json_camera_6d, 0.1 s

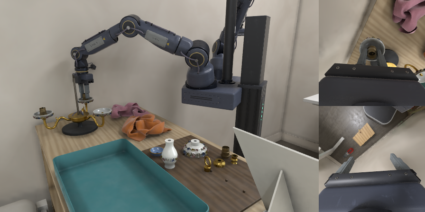R 536 -413 1588, 2 96 29, -100 1 4, 110. L -402 -55 1229, 2 95 30, 85 14 -50, 28. Base. Camera 430, -2 -96 -29
{"right": {"position": [0.536, -0.413, 1.588], "rotation": [-0.035, 0.294, -0.955, -0.999, 0.012, 0.040], "gripper": 0.110}, "left": {"position": [-0.402, -0.055, 1.229], "rotation": [0.523, -0.263, 0.811, 0.852, 0.138, -0.505], "gripper": 0.028}, "base": [0.000, 0.000, 0.000]}

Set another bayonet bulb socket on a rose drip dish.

{"right": {"position": [0.536, -0.413, 1.588], "rotation": [-0.035, 0.295, -0.955, -0.999, 0.012, 0.040], "gripper": 0.110}, "left": {"position": [-0.401, -0.054, 1.230], "rotation": [0.523, -0.263, 0.811, 0.852, 0.135, -0.506], "gripper": 0.000}, "base": [0.000, 0.000, 0.000]}
